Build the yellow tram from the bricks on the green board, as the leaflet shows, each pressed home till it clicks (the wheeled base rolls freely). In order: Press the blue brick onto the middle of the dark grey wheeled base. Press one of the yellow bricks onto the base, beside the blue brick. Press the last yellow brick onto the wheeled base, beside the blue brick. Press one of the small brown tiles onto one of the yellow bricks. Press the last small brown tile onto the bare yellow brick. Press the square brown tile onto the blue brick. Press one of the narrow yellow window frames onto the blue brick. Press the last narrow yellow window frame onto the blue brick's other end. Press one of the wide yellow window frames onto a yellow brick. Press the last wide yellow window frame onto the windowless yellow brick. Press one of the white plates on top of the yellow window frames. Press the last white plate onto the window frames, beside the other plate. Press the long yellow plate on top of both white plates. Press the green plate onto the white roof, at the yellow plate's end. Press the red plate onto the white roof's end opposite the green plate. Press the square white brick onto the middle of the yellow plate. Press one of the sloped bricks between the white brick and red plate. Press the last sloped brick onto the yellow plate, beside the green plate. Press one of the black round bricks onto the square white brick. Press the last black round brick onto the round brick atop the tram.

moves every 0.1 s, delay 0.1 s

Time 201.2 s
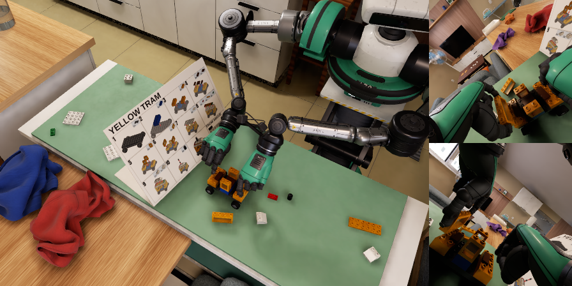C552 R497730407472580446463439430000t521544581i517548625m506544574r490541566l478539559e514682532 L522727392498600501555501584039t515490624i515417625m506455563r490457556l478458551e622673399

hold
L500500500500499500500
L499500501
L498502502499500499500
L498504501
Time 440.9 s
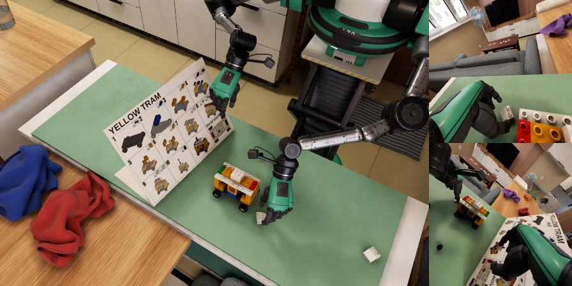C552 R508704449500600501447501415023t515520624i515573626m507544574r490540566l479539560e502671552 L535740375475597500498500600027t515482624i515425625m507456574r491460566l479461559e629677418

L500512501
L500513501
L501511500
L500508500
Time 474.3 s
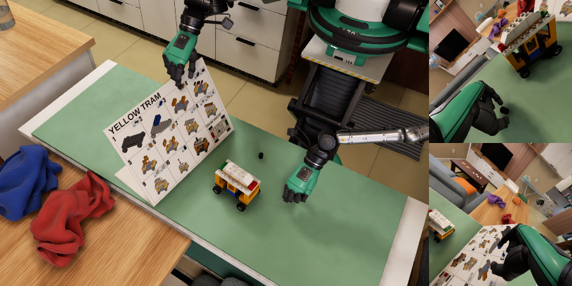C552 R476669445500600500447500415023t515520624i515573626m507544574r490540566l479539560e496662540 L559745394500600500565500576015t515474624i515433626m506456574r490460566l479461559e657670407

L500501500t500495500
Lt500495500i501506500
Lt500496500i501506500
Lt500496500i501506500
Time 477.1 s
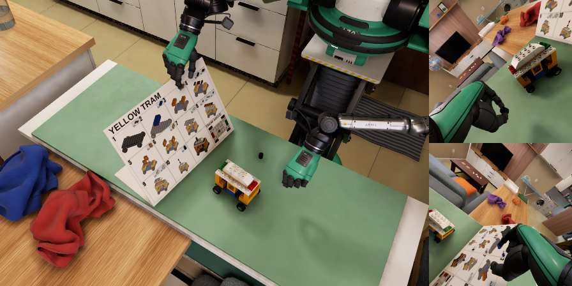C552 R476669445500600500447500415023t515520624i515573626m507544574r490540566l479539560e496662540 L553722395500600500564500577004t515467624i516442625m507455563r490457556l478458551e653661404

L469456504e471484498
L463463505500499500500e464486502
L455475506500499501500e456492508
L450487506e453494513
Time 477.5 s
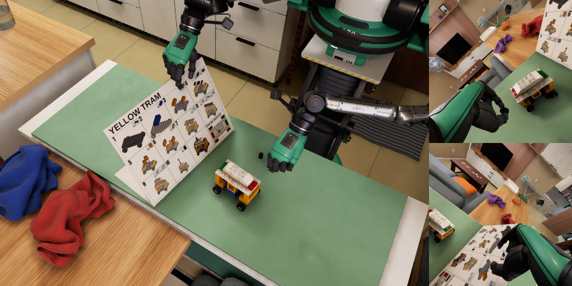C552 R476669445500600500447500415023t515520624i515573626m507544574r490540566l479539560e496661540 L536706397500600501563500577004t515467624i516442625m507455563r490457556l478458551e638656404

L453500506501500501500e454499517
L460508504500499501500e462501518
L475514502500499501500
L489515501
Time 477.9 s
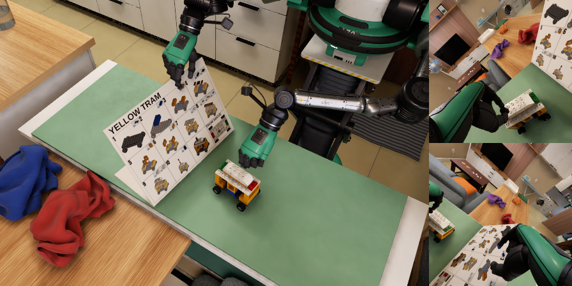C552 R476669445500600500447500415023t515520624i515573626m507544574r490540566l479539560e496662540 L520708399499600502563499578004t515467624i516442625m507455563r490457556l478458551e622655411

L497511500
hold
hold
hold
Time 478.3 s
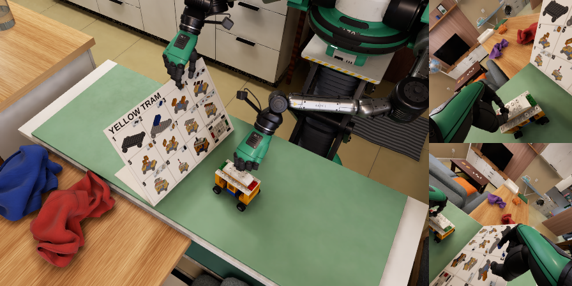C552 R476669445500600500447500415023t515520624i515573626m507544574r490540566l479539560e496662540 L519711399499600502563500578004t515467624i516442625m507455563r490457556l478458551e621657412

hold
L500502501499500500500
L498504501
L498504501
L499503501
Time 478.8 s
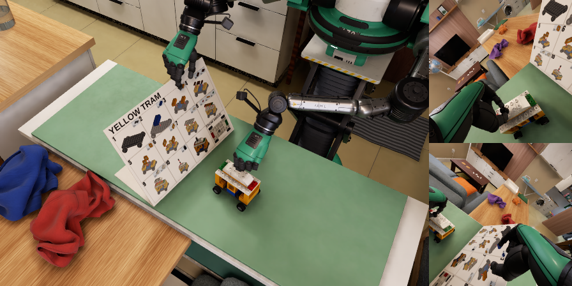C552 R476669445500600500447500415023t515520624i515573626m507544574r490540566l479539560e496662540 L518712399499600501563500578004t515467624i516442625m507455563r490457556l478458551e620657413

L500503501
L500502500
L500501500
L500501500
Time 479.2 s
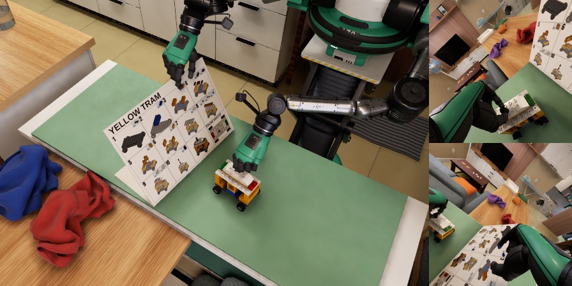C552 R476669445500600500447500415023t515520624i515573626m507544574r490540566l479539560e496662540 L518713399499600501563500578004t515467624i516442625m507455563r490457556l478458551e620658413

L500502500
L500502500
hold
L500501500
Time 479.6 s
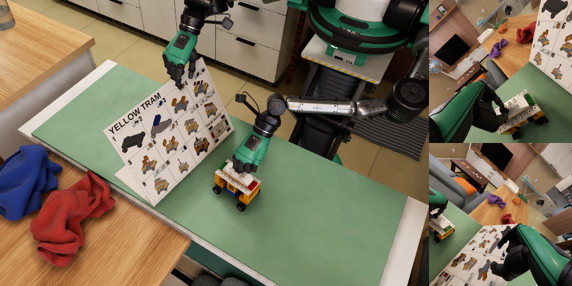C552 R476669445500600500447500415023t515520624i515573626m507544574r490540566l479539560e496662540 L518714399499600501563500578004t515467624i516442625m507455563r490457556l478458551e620658413

L500502500
L501503500
L500500500
hold
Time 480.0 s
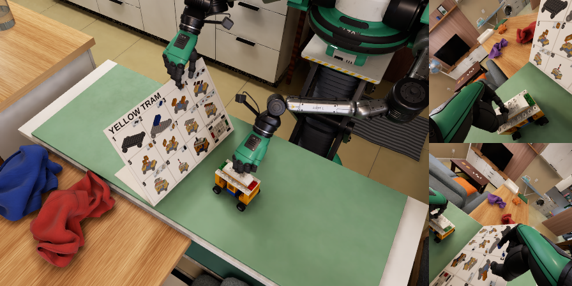C552 R476669445500600500447500415023t515520624i515573626m507544574r490540566l479539560e496662540 L518714399498600501563500578004t515467624i516442625m507455563r490457556l478458551e620658413

L500500500
hold
hold
hold
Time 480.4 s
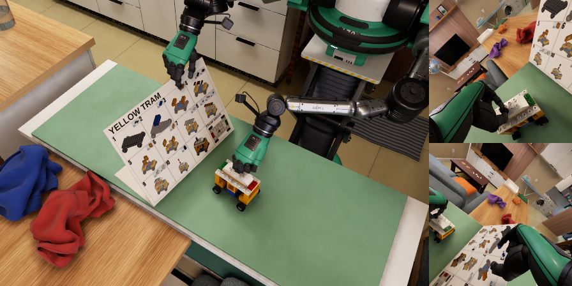C552 R476669445500600500447500415023t515520624i515573626m507544574r490540566l479539560e496662540 L518714399499600501563500578004t515467624i516442625m507455563r490457556l478458551e620658413

L501501500
L501502501
hold
L501502502
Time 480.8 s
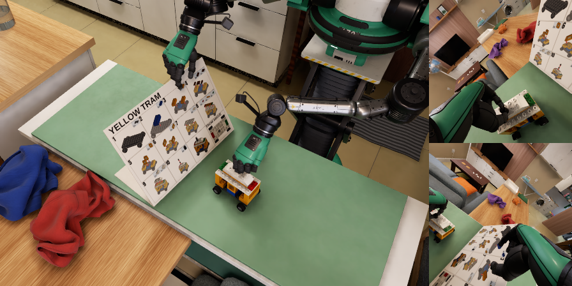C552 R476669445500600500447500415023t515520624i515573626m507544574r490540566l479539560e496662540 L518714399498600501563500578004t515466624i516441625m507455563r490457556l478458551e620658413

L502502502
L502502502
L501501500
L500500499
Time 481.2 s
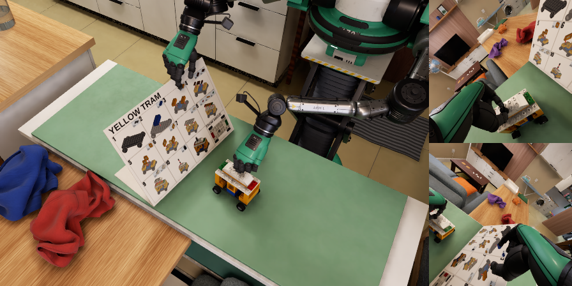C552 R476669445500600500447500415023t515520624i515573626m507544574r490540566l479539560e496662540 L519714400499600501563500578004t515466624i516441625m507455563r490457556l478458551e621659413

hold
hold
hold
L500502500t502480493i504519493
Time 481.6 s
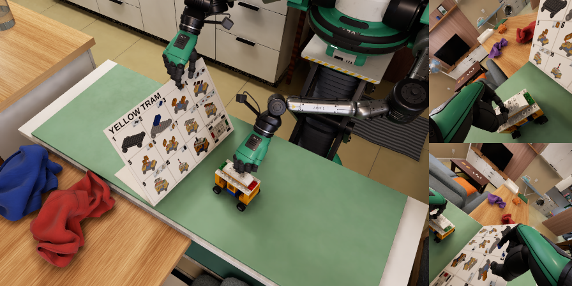C552 R476669445500600500447500415023t515520624i515573626m507544574r490540566l479539560e496662540 L519714400499600501563500578004t515467624i516441625m507455563r490457556l478458551e621659413

L501504500t502478492i504521492
L501507500
L501507500499500499500i500522491
L500506501497499496500t505479492
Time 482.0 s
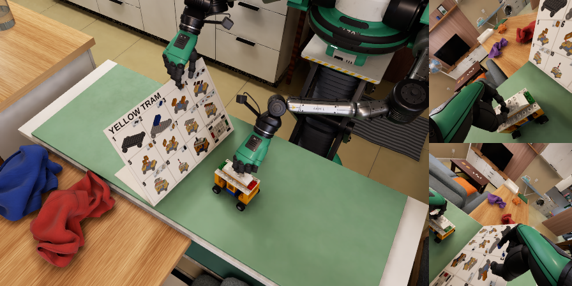C552 R477669445500600500447500415023t515520624i515573626m507544574r490540566l479539560e496662540 L518715400498600500563501578002t514465624i522442626m507455563r490457556l478458551e621659413

L499506502496499494500i498522490
Lt508479492
L501506500
L503506498505500505500t511479491i503521491
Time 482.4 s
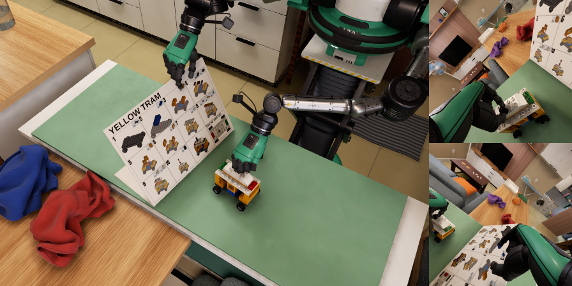C552 R476669445500600500447500415023t515520624i515573626m507544574r490540566l479539560e496662540 L518715400503600496562501578002t511466624i517442625m507455563r490457556l478458551e618658415

L505506497509500510500
L505506497507500507500i504520492
hold
L500506501498500497500
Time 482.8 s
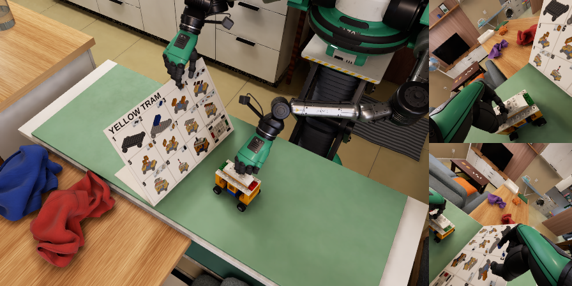C552 R477669445500600500447500415023t515520624i515573626m507544574r490540566l479539560e496662540 L519716399493600504563501578003t517466623i522442626m507455563r490457556l478458551e623661412

L499506502496500494500t503479492i496523489
L499506502497500495500
Lt506479492
Lt509478492i501521491
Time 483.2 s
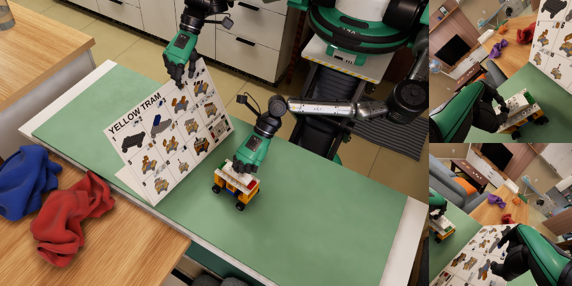C552 R476669445500600500447500415023t515520624i515573626m507544574r490540566l479539560e496662540 L518715400497600500563502578003t514466623i517442625m507455563r490457556l478458551e621660414

Li503520492
L502506500
hold
Lt500478492i498523490
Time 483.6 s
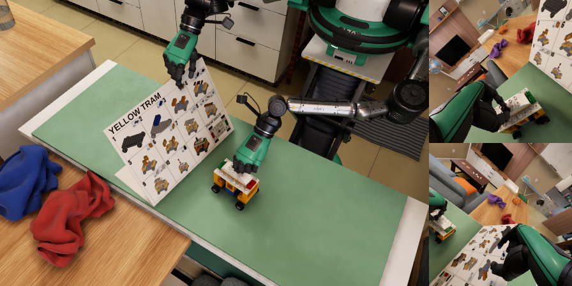C552 R477669445500600500447500415023t515520624i515573626m507544574r490540566l479539560e496662540 L518715400497600500563502578003t522466624i523442626m507455563r490457556l478458551e621660413

hold
hold
Li502521491
hold
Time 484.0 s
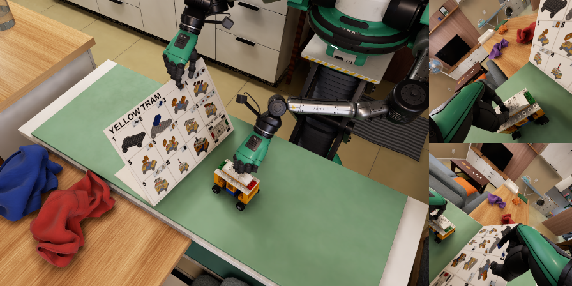C552 R477669445500600500447500415023t515520624i515573626m507544574r490540566l479539560e496662540 L518715400497600500563502578003t519466624i516442625m507455563r490457556l478458551e621660413

hold
L501503500
L500499500t502479492i503519492
L499498500t500490497i501510497
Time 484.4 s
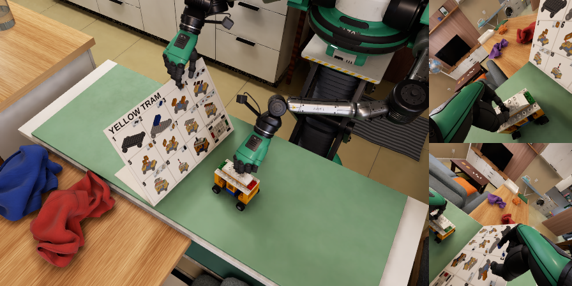C552 R476669445500600500447500415023t515520624i515573626m507544574r490540566l479539560e496662540 L519715400498600500563501578003t520466624i516442625m507455563r490457556l478458551e621660413

Lt499500500i501500500
Lt499501500i500499500
Lt500502500i500499500
Lt500502500i500499500
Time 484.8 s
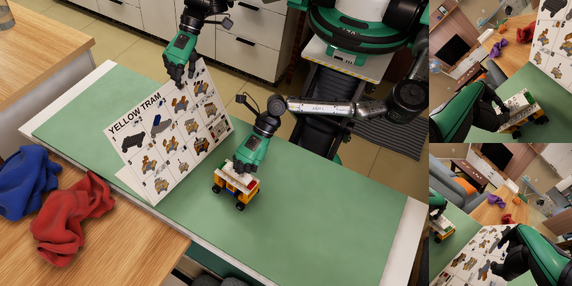C552 R476669445500600500447500415023t515520624i515573626m507544574r490540566l479539560e496662540 L518715400498600500563501578006t519468624i516440626m507455563r490457556l478458551e621660414

L500499500t500503500i500497500
Lt498504500i499495500m500500503r500501502l500501501
Lt497503500m500502507r500502506l501502505
Lt497501500m500503506r500502504l500501504
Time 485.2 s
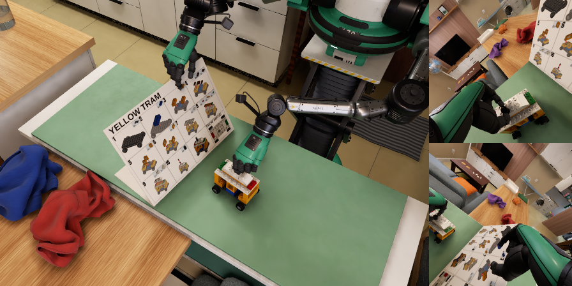C552 R476669445500600500447500415023t515520624i515573626m507544574r490540566l479539560e496662540 L518715400498600500563501578012t518472624i515435626m507455566r490458558l478460552e621659414

Lm500501506r500503504l500501503
L501497500t498499500m499499504r500502504l501502503
L501492500m499499504
L500488500l501501503
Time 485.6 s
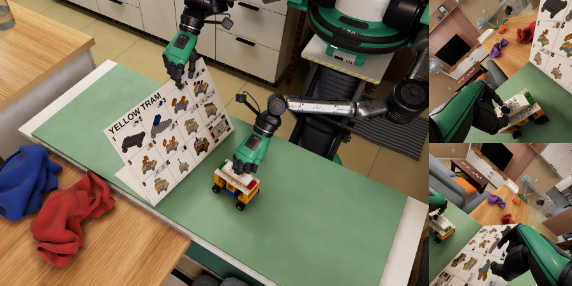C552 R476669445500600500447500415023t515520624i515573626m507544574r490540566l479539560e496662540 L518713400498600500563501578012t515472624i515434626m506456572r490461563l479462557e621659413

L500487500m500500502r500499502e499490497
L500485501e499490497
L501480501l500499501
L506479510t500503500i500498499r500499501
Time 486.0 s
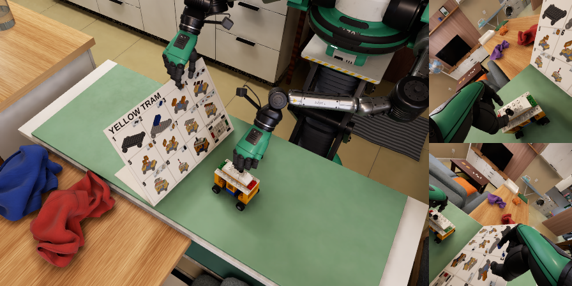C552 R476669445500600500447500415023t515520624i515573626m507544574r490540566l479539560e496662540 L518707400498600500563501578011t515472624i515434626m506456574r490460565l479462559e621655412

L514479523500500499500
L520486534500501499500
L523495540
L524509541e510506496
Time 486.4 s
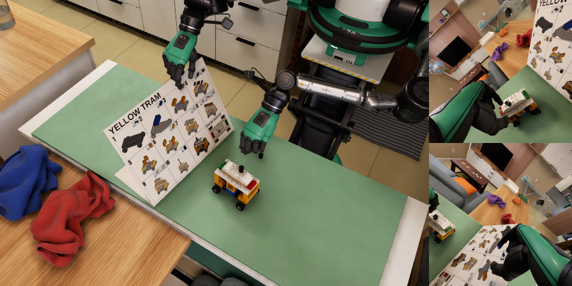C552 R476669445500600500447500415023t515520624i515573626m507544574r490540566l479539560e496662540 L526701413498600500563501577015t515474624i515433625m506456574r490459566l479461559e626655409

L522521539
L519532533500501499500
L516539527
L513544522
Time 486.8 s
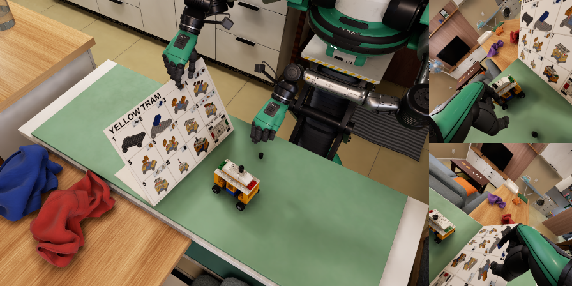C552 R476669445500600500447500415023t515520624i515573626m507544574r490540566l479539560e496662540 L534713427499600500564501577015t515474624i515433625m506456574r490459566l479461559e629662410

L510546519500501499500e502519508
L509544516e500516508
L507540513e501515508
L505533508
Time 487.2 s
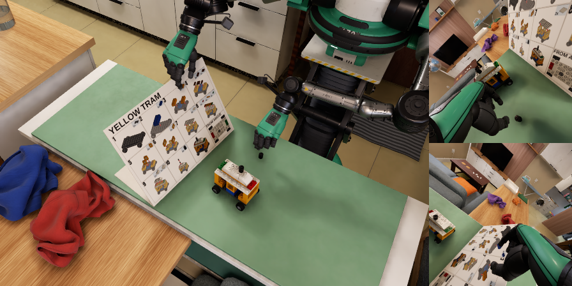C552 R476669445500600500447500415023t515520624i515573626m507544574r490540566l479539560e496662540 L538732434500600500565500576015t515474624i515433625m506456574r490459566l479461559e630669413

L502524504
L501514501
hold
L500500500
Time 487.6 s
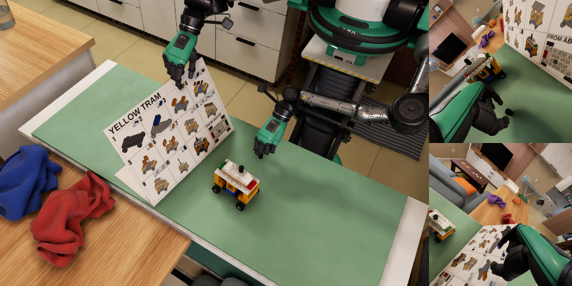C552 R476669445500600500447500415023t515520624i515573626m507544574r490540566l479539560e496662540 L539739435500600500565500576015t515474624i515433625m506456574r490459566l479461559e630673415

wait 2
L500503500
L500507500500500499500
L500510500
L500511500
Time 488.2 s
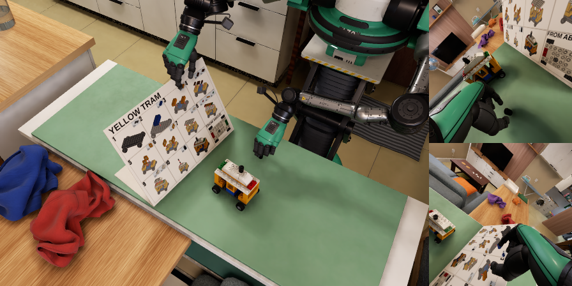C552 R476669445500600500447500415023t515520624i515573626m507544574r490540566l479539560e496661540 L539741435501600500565500576015t515474624i515433625m506456574r490459566l479461559e629674416

L500510500
L501508500
L501505500
hold
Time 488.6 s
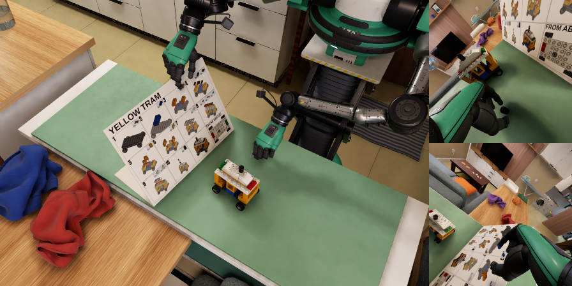C552 R476669445500600500447500415023t515520624i515573626m507544574r490540566l479539560e496661540 L539745435501600500565500576015t515474624i515433625m506456574r490459566l479461559e629675417

hold
Lt500496500i500502500
L500500500t500494500i500503500
Li500503500
L500500500t500495500i500503500
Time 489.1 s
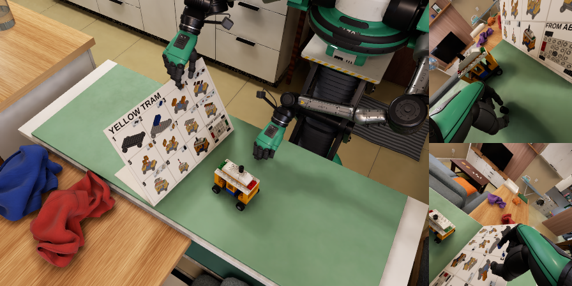C552 R476669445500600500447500415023t515520624i515573626m507544574r490540566l479539560e496662540 L539745435501600500565500576010t515470624i515434625m506456574r490459566l479461559e629675417

Lt500496500i500504500
L500500500t500496500
Lt500496500i500504500
Lt500500499i500501500
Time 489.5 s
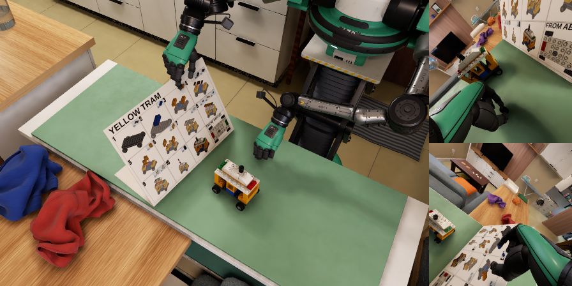C552 R476669445500600500447500415023t515520624i515573626m507544574r490540566l479539560e496662540 L539745435501600500565500576005t515466625i515438625m506456574r490459566l479461559e629675417

Lt501495498i501505498m500500499r500500499
Lt501489497i501510497m500500497r500500497l501500498
Lt501486496i502513496
Li502512496m500500497r500500497l501499497
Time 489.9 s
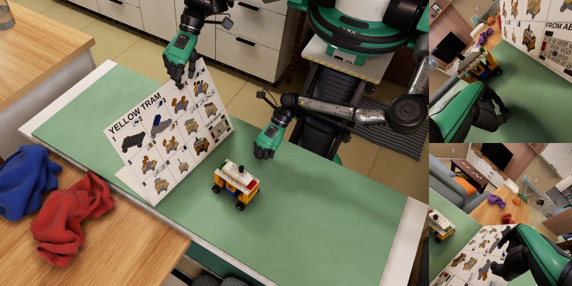C552 R476669445500600500447500415023t515520624i515573626m507544574r490540566l479539560e496662540 L539745435501600500565500576003t515465624i516439625m506456573r490459564l479461558e629675417

Lt501486496i502513496m500500497r500500497
Lm500500497l501500498
Lm500500497r500500497l500500498
L500498500m500500497l500500498
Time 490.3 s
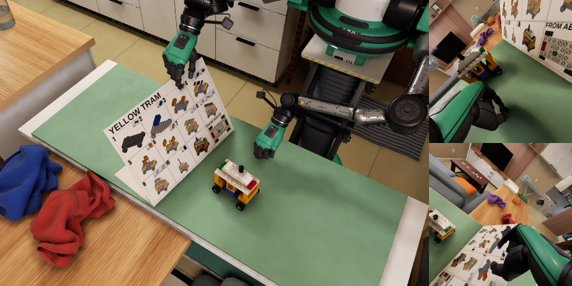C552 R476669445500600500447500415023t515520624i515573626m507544574r490540566l479539560e496661540 L539745435501600500565500576002t515465624i515439625m506456569r490460561l479460556e629675417

L500495500
L500492500m500500497r500499497l500499498
L500490500
L500489500m500500497l500499498e500493495
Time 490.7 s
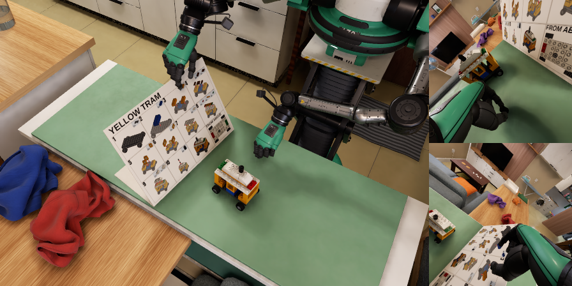C552 R476669445500600500447500415023t515520624i515573626m507544574r490540566l479539560e496662540 L539743435501600500565500576002t515464624i515439625m506456566r490459558l479460553e630674416

L500490500
L500494500m500499498r500499499l500499499
hold
hold
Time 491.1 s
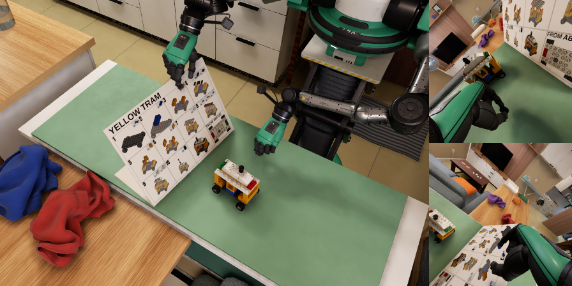C552 R476669445500600500447500415023t515520624i515573626m507544574r490540566l479539560e496662540 L539740435501600500565500576002t515464624i515439625m506455563r490458557l478459552e629673415

L500498500r499499499l500500499
L500491499
L499481497
L496470493
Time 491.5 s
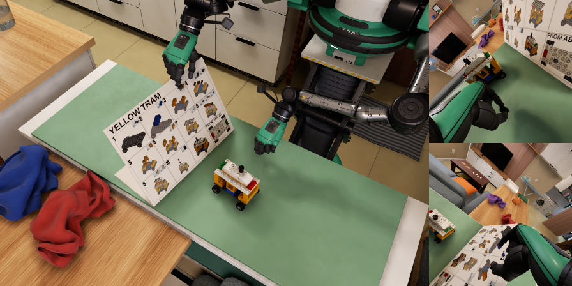C552 R476669445500600500447500415023t515520624i515573626m507544574r490540566l479539560e496662540 L539737435501600500565500576003t515464624i515439625m506455563r490457556l478458551e630671414

L494462489501501500500e500482491
L493457486e499478490
L492455485500500501500e498479491
L490456482e497480493
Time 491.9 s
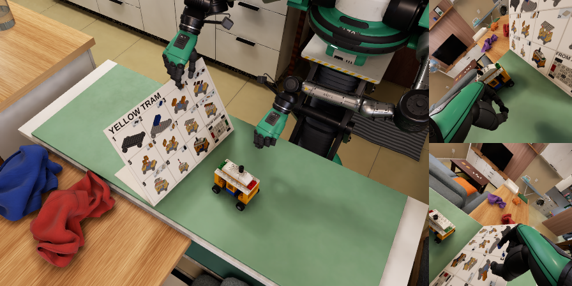C552 R476669445500600500447500415023t515520624i515573626m507544574r490540566l479539560e496662540 L536720430500600500565500576003t515464624i515439625m506455563r490457556l478458551e629663410

L488458478e496480494
L485463473501500500500
L482471469
L479481463500500501500
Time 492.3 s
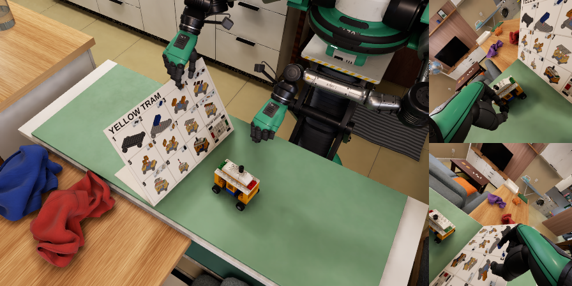C552 R476669445500600500447500415023t515520624i515573626m507544574r490540566l479539560e496662540 L530704420500600501565499576003t515464624i515439625m506455563r490457556l478458551e627656409

L478492460
L479502462500500501500e488496505
L482509468e489498506
L489513480e493502505
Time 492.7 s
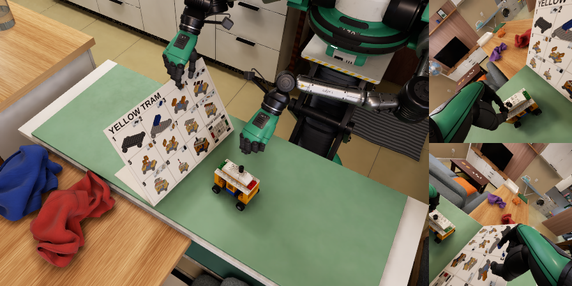C552 R476669445500600500447500415023t515520624i515573626m507544574r490540566l479539560e496662540 L521701403499600501565499576003t515464624i515439625m506455563r490457556l478458551e622653411

L496515492
L499511498
hold
hold
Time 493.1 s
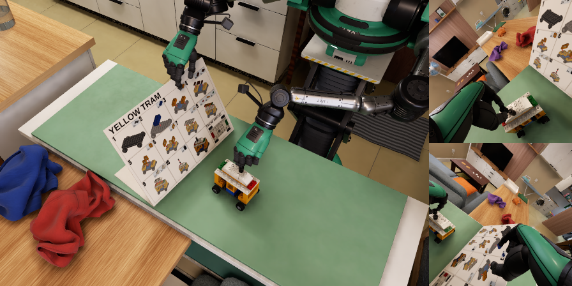C552 R476669445500600500447500415023t515520624i515573626m507544574r490540566l479539560e496661540 L519706399499600501565500576003t515464624i515439625m506455563r490457556l478458551e621655412

hold
L500501501
L498502502
L497503502499500501500
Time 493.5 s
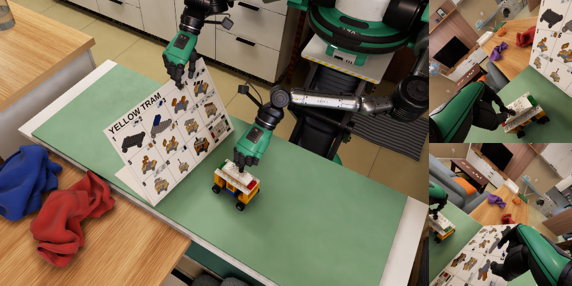C552 R476669445500600500447500415023t515520624i515573626m507544574r490540566l479539560e496661540 L518707400499600501565500576003t515464624i515439625m506455563r490457556l478458551e621655412

L498504501
L500504500
hold
L501502500
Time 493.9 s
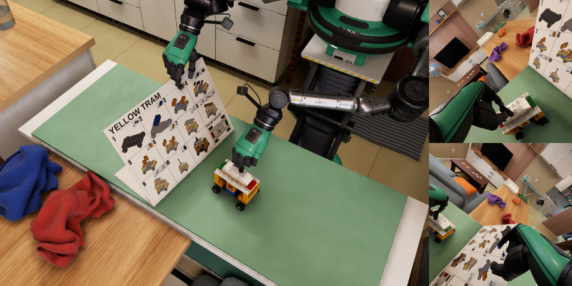C552 R476669445500600500447500415023t515520624i515573626m507544574r490540566l479539560e496661540 L518708400498600500565501576003t515464624i515439625m506455563r490457556l478458551e621656412

L500502500
L500502500
L500502500
hold
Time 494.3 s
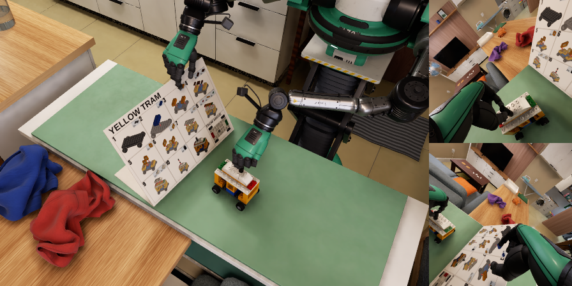C552 R476669445500600500447500415023t515520624i515573626m507544574r490540566l479539560e496661540 L518709400498600500565501576003t515464624i515439625m506455563r490457556l478458551e621657412

L500502500
hold
L501502501
L500500500
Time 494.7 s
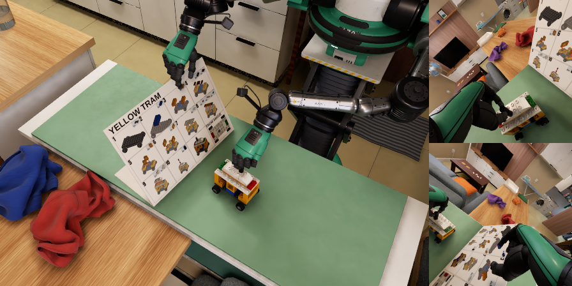C552 R476669445500600500447500415023t515520624i515573626m507544574r490540566l479539560e496661540 L518709400498600500565502576002t515464624i515439625m506455563r490457556l478458551e621657413

hold
hold
hold
hold
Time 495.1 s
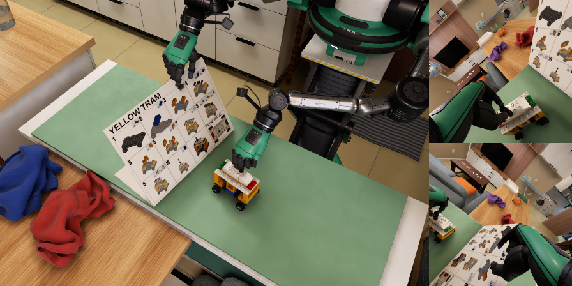C552 R476669445500600500447500415023t515520624i515573626m507544574r490540566l479539560e496661540 L518709400498600500565501576002t515464624i515439625m506455563r490457556l478458551e621657413

hold
L501499500
L501498500
hold
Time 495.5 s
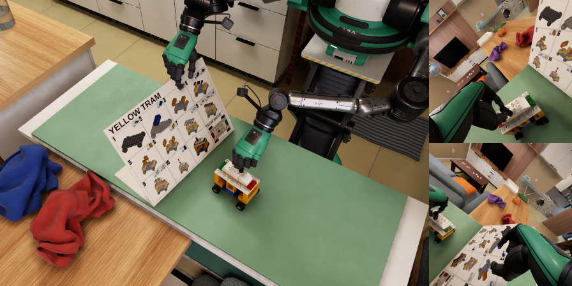C552 R476669445500600500447500415023t515520624i515573626m507544574r490540566l479539560e496661540 L518709400498600500565501576002t515464624i515439625m506455563r490457556l478458551e621657412

hold
L501501500
L501502500
L501502501
L501502502
